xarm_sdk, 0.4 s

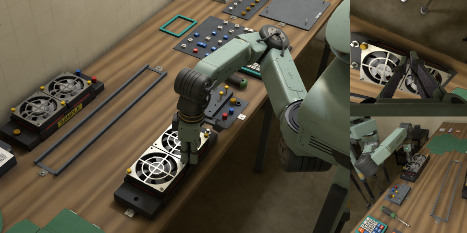R 496 100 80, 0 1 -100, -43 90 1, 7. Base. Camera 20 813 1025, 43 -59 -68, -80 -60 1
arm.set_servo_cartesian([495.8, 100.4, 80.0, 179.7, 0.2, -154.2])
arm.set_gripper_position(52)
base.move(0.0, 0.0, 0.0)

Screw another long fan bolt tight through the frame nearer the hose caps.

arm.set_servo_cartesian([495.9, 104.2, 79.9, 180.1, -0.1, -192.0])
arm.set_gripper_position(2)
base.move(0.0, -0.1, 0.0)
